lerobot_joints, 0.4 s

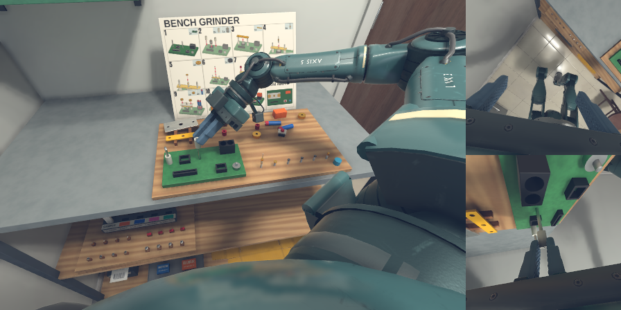R joints 100 76 -112 104 -40 51 -73, 442 -245 100, 15 77 -62, -98 21 1, 12. L joints 147 40 -114 101 133 -98 55, 376 179 340, 0 0 -100, 0 -100 0, 110. Torso joints 333. Base. Head -40 46. Camera 91 -52 442, 53 -45 -72, -65 -76 0
{"right_j1.pos": 100.0, "right_j2.pos": 75.9, "right_j3.pos": -112.4, "right_j4.pos": 104.5, "right_j5.pos": -40.1, "right_j6.pos": 51.5, "right_j7.pos": -73.4, "right_grip.pos": 11, "left_j1.pos": 146.6, "left_j2.pos": 39.7, "left_j3.pos": -113.8, "left_j4.pos": 100.9, "left_j5.pos": 133.4, "left_j6.pos": -97.9, "left_j7.pos": 55.0, "left_grip.pos": 100, "t1.pos": 333.0, "forward.pos": 0.0, "left.pos": 0.0, "turn_left.pos": 0.0, "pan.pos": -40.2, "tilt.pos": 45.8}

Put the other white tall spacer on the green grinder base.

{"right_j1.pos": 95.5, "right_j2.pos": 74.7, "right_j3.pos": -112.9, "right_j4.pos": 103.2, "right_j5.pos": -39.3, "right_j6.pos": 48.2, "right_j7.pos": -77.6, "right_grip.pos": 0, "left_j1.pos": 146.6, "left_j2.pos": 39.7, "left_j3.pos": -113.9, "left_j4.pos": 100.9, "left_j5.pos": 133.4, "left_j6.pos": -97.9, "left_j7.pos": 55.0, "left_grip.pos": 100, "t1.pos": 333.1, "forward.pos": 0.0, "left.pos": 0.2, "turn_left.pos": 0.0, "pan.pos": -40.2, "tilt.pos": 45.8}
